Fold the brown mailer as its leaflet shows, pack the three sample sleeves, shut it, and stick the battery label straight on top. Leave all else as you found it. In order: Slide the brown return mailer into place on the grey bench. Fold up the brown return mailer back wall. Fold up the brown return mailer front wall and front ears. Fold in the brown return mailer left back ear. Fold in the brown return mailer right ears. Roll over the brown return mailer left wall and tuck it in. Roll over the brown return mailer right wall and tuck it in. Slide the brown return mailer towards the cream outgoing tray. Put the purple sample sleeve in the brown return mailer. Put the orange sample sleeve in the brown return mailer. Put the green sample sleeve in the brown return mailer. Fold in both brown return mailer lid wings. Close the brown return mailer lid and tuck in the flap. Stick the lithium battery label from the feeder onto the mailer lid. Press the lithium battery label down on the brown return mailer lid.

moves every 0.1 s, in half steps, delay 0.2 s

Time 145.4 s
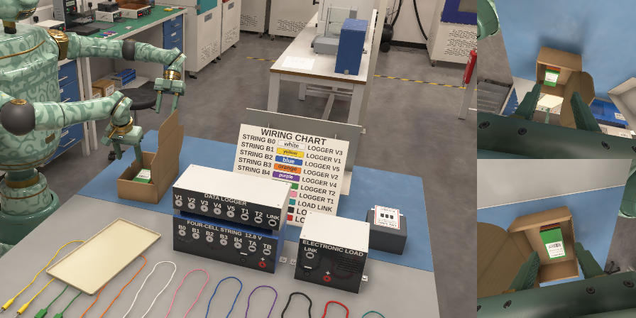C528 R417685592507595531402501520054e357626531 L438673667488582443598500480050e391634745

R504452405535500494500
R505454409532500495500
R502470442520500496500e471498481
R499490480507500498500e490494493
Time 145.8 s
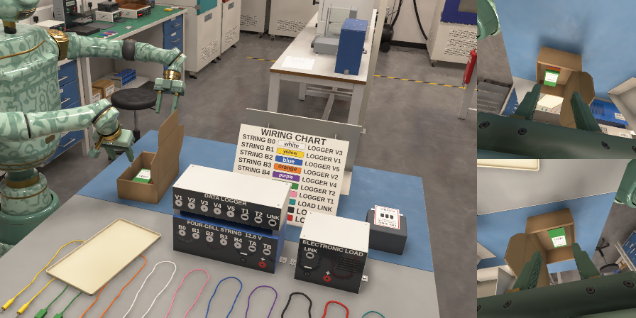C528 R418674572511584553402500520050e343629520 L438673667488582443598500480050e391634746

R500498500
hold
R506500500 L506498497
R539502496500502503500 L539498490501496501500
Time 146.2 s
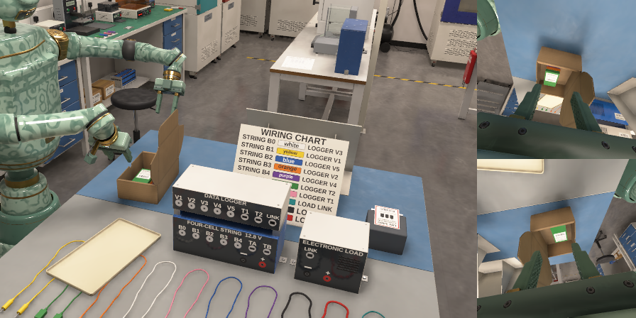C528 R418673570512582556402500520050e342628519 L438673667488582443598500480050e391634745

R578504493500506506500 L573502480502494504500
R590514497500506506500 L581514472503494506500
R579526506500506503492 L567524466502496504492
R553538519 L540536463
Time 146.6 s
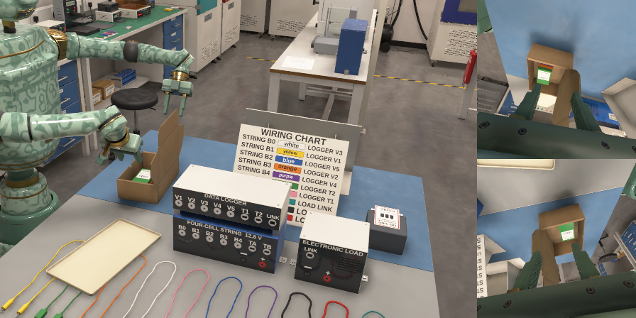C528 R431674568510582556403497523050e353629527 L450674663487582444598503482050e397634734

R534546531500502500491 L517546461500498500484
R520552535 L503552462501498499500e504518469
R513548533 L497548468
R505530521 L496528480
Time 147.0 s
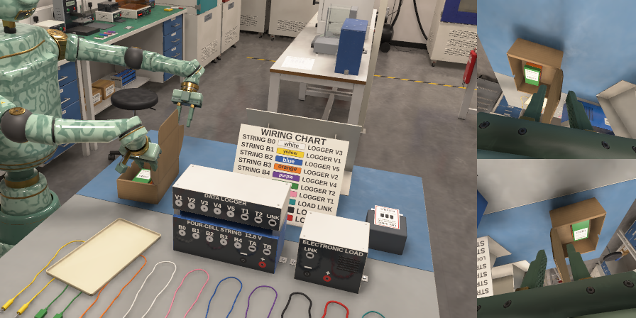C528 R439684574510582557403495524034e362634537 L456684655487582444598505483034e401637722

hold
L499498499
R499498499499500499466 L497498500500500500466
hold
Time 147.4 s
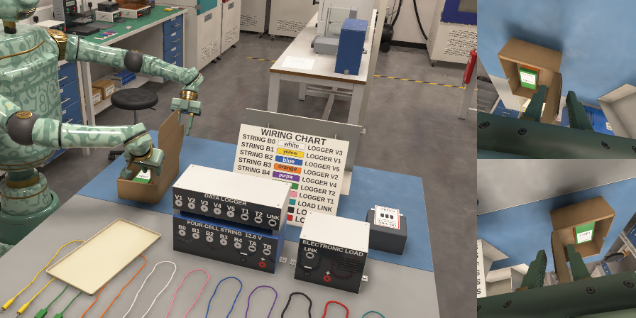C528 R440688577510582556403496524034e362636539 L455687653487582444599504484034e401639720

hold
hold
R496498502500504500500 L497498500500496500500
R492498503500516500500 L492498500500484500500
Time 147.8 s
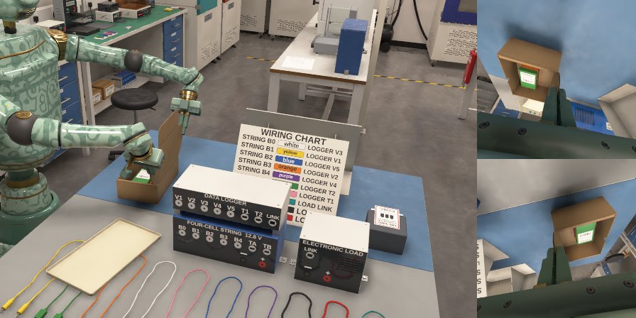C528 R440688576511582556403496524002e362636539 L455687652487582444599504484002e401639721

R486498506500530500500e469490460 L486498501500470500500
R481498509500536500500e463486455 L480498501500464500500
R479498511500538500500e466486460 L479498499499462499500
R481498512501538499500 L479500497499462499500
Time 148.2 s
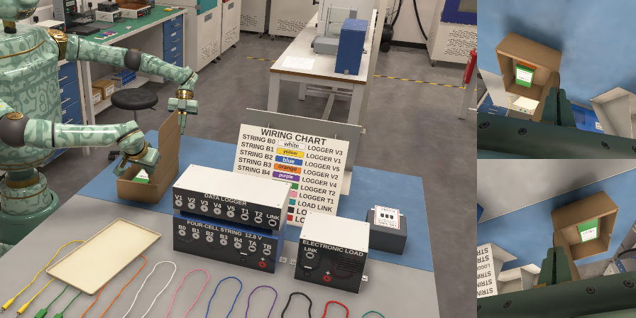C528 R437688577524583551411498545002e356634531 L453687653501583444600503506002e398639729

R481498512500536497500 L479498497497464497500
R482498513501536496500 L477500495498464496500
R484500515503536497500 L479500494498464496500
R485498516501536499500 L480500492499464499500
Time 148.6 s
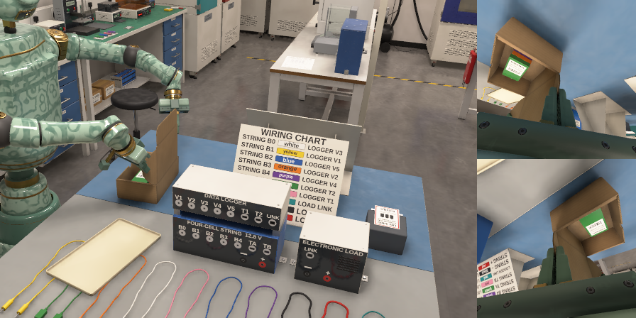C528 R434688579539582541427501568002e349631525 L449687652519582446594500534002e394638738

R485500516501536499500 L481500491499464499500
R487500517503536497500 L483500489497464497500
R487500517503536497500 L483500489497464497500
R488502519503536497500 L481502488497464497500
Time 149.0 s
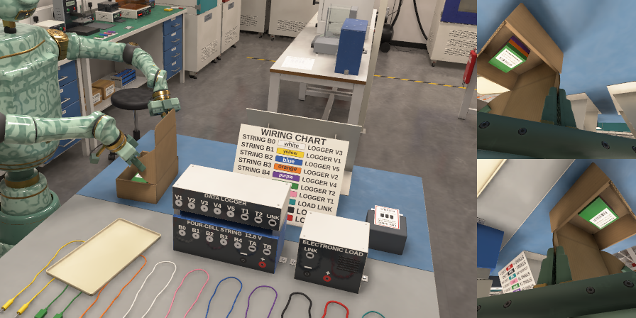C528 R431688582550581530446502584002e347628523 L445688651534581452583498556002e393637741

R488504519501536496500 L483504487497464497500
R489504520501536493500 L483504487495464493500
R491506519504534490500 L483506487494466492500
R491506519504532490500 L484506485494468492500
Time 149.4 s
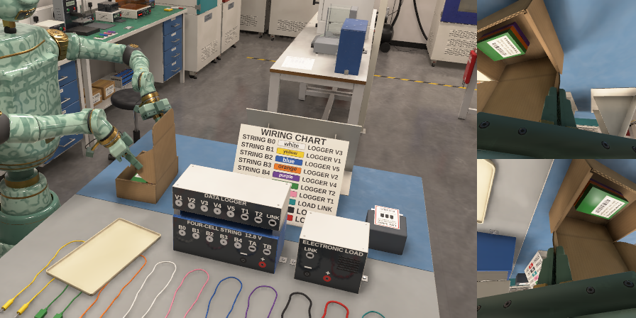C528 R429688585560579514472504596002e349630524 L442688649549578462564497577002e394639738

R491508519504532487500e519524521 L484506485493468490500
R492510520504532484500 L484510485492468488500
R491510522505532483500 L484512485490468485500e502534466
R491512519505530480500 L484514488490470485500
